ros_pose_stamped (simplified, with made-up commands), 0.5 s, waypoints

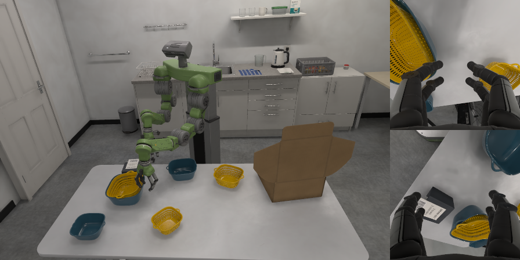R 414 34 165, 17 12 -98, 0 99 12, 126, tips 18 -74 147, 18 74 147, -18 74 147, -18 -74 147. L 608 310 162, 7 -4 -100, -41 91 -7, 46, tips 19 31 147, 18 -31 147, -18 -31 147, -18 31 147. Base. Camera 1111 1369 1102, -56 -68 -47, -74 67 -6
right_pose: {position: {x: 0.4143, y: 0.0344, z: 0.1654}, orientation: {x: 0.005, y: 0.994, z: 0.059, w: 0.087}}
right_gripper: {position: 0.1261}
right_thumb: {thumb_x: 0.0184, thumb_y: -0.0738, thumb_z: 0.1467}
right_index: {index_x: 0.0184, index_y: 0.0737, index_z: 0.1467}
right_middle: {middle_x: -0.0184, middle_y: 0.0737, middle_z: 0.1467}
right_ring: {ring_x: -0.0184, ring_y: -0.0737, ring_z: 0.1467}
left_pose: {position: {x: 0.6080, y: 0.3101, z: 0.1619}, orientation: {x: -0.212, y: 0.976, z: -0.029, w: 0.031}}
left_gripper: {position: 0.0457}
left_thumb: {thumb_x: 0.0185, thumb_y: 0.0306, thumb_z: 0.1466}
left_index: {index_x: 0.0184, index_y: -0.0311, index_z: 0.1468}
left_middle: {middle_x: -0.0184, middle_y: -0.0310, middle_z: 0.1465}
left_ring: {ring_x: -0.0184, ring_y: 0.0307, ring_z: 0.1465}
base: {forward: 0.0000, left: 0.0000, turn_left: 0.000}

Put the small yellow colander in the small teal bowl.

right_pose: {position: {x: 0.4136, y: 0.0345, z: 0.1658}, orientation: {x: 0.005, y: 0.994, z: 0.059, w: 0.087}}
left_pose: {position: {x: 0.6245, y: 0.4218, z: 0.1491}, orientation: {x: -0.012, y: 0.992, z: 0.128, w: 0.001}}
left_gripper: {position: 0.0455}
left_thumb: {thumb_x: 0.0185, thumb_y: 0.0305, thumb_z: 0.1467}
left_index: {index_x: 0.0184, index_y: -0.0312, index_z: 0.1467}
left_middle: {middle_x: -0.0184, middle_y: -0.0312, middle_z: 0.1465}
left_ring: {ring_x: -0.0184, ring_y: 0.0311, ring_z: 0.1466}
base: {forward: 0.0002, left: 0.0000, turn_left: 0.000}
